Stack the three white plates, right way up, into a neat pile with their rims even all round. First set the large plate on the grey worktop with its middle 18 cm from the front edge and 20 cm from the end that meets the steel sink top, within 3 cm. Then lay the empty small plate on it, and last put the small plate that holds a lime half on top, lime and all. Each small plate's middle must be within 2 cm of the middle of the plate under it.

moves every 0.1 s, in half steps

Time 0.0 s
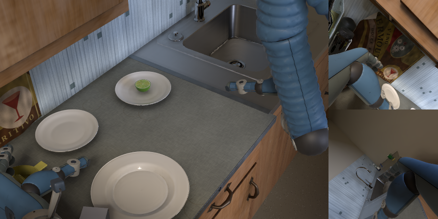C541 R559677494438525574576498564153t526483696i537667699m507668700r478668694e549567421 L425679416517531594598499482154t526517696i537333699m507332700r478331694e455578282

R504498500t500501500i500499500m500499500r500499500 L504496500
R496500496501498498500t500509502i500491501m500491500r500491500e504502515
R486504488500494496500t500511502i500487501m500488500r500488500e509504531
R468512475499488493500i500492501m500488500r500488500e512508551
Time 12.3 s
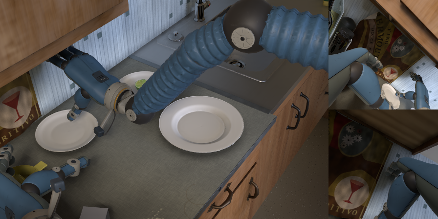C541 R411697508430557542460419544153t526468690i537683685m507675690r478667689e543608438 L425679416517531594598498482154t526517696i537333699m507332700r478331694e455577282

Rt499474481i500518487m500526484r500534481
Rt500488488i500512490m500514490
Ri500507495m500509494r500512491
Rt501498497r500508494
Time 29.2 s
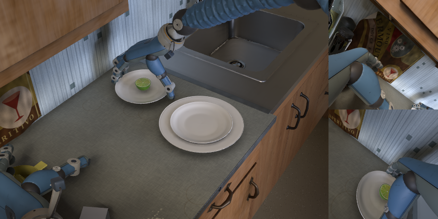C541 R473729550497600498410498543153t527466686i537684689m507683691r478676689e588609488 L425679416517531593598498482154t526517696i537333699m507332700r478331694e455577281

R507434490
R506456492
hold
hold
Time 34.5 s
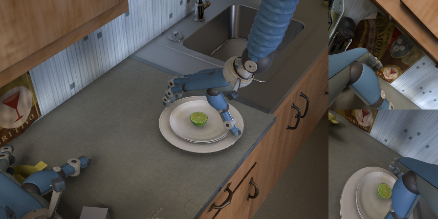C541 R521728502496600499420498560153t516454677i537699673m507702673r478696672e581560464 L425679416517531593598499482154t526517696i537333699m507332700r478331694e455578282

R503458499t508495496
R505426503501502503500
R513400506503504504500
R528382521508510511500t501498499
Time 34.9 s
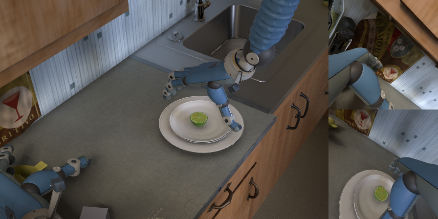C541 R521722502496600499420497561153t526450673i537700672m507701673r478702668e585553461 L425679416517531593598499482154t526517696i537333699m507332700r478331694e455578281

R545376536515516519500
R562388551520522526500
R576406563523526530500
R582424568524528532500
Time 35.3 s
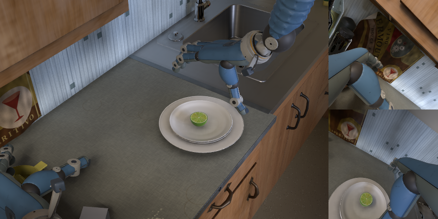C541 R528702509484598510428481567153t527448672i537700672m507701673r478702667e593542456 L425679416517531594598499482154t526517696i537333699m507332700r478331694e455578281

R583436571526530533500
R583442571526530533500
R581446570526530533500
R574450562523526530500
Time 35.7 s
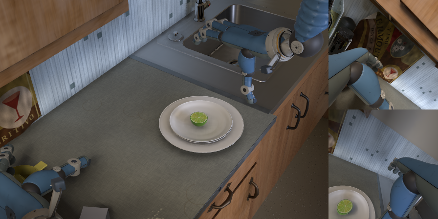C541 R538694519471592525442462572153t527448672i537700672m507701673r478702667e600542460 L425679416517531593598499482154t526517696i537333699m507332700r478331694e455578282

R566456556520524526500
R552466544517520520500
R539474533512516515500
R526484520509510509500
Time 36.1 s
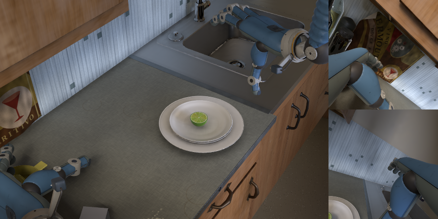C541 R548686529462583540459446574153t527448672i537700672m507701673r478702667e604545466 L426679416517531593598499482154t526517696i537333699m507332700r478331694e455578282

hold
hold
hold
hold
hold
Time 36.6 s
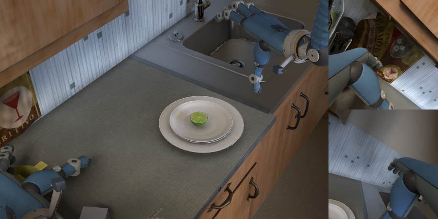C541 R549686531461582543462444573153t527448672i537700672m507701673r478702667e604546467 L426679416517531593598499482154t526517696i537333699m507332700r478331694e455578282

hold
hold
R499494497
hold
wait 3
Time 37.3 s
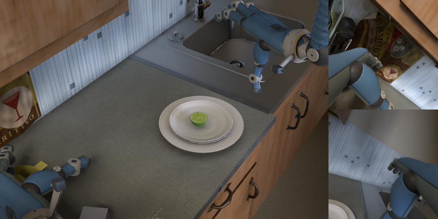C541 R549685531461582543461444573153t527448672i537700672m507701673r478702667e604546467 L425679416517531593598499482154t526517696i537333699m507332700r478331694e455578282

hold
hold
hold
hold
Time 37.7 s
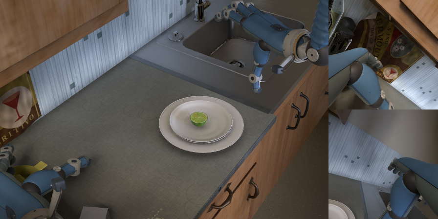C541 R549685531461582543461444573153t527448672i537700672m507701673r478702667e604546467 L425679416517531593598499482154t526517696i537333699m507332700r478331694e455578282

hold
hold
hold
hold
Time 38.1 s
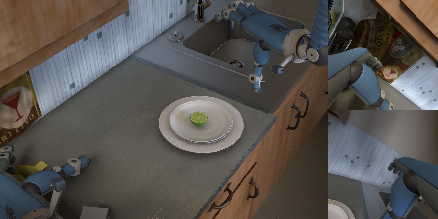C541 R549685531461582543461444573153t527448672i537700672m507701673r478702667e604546467 L425679416517531593598499482154t526517696i537333699m507332700r478331694e455578282

done
